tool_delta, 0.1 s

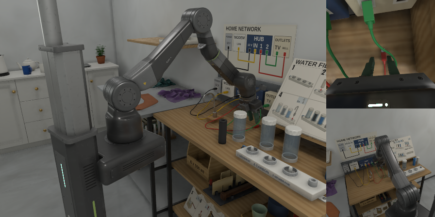R 443 501 1231, 31 94 15, 43 0 -90, 33. Base. Camera 1344, -1 33 94, 100 3 0

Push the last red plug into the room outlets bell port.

R494507518500500500501 B500500500
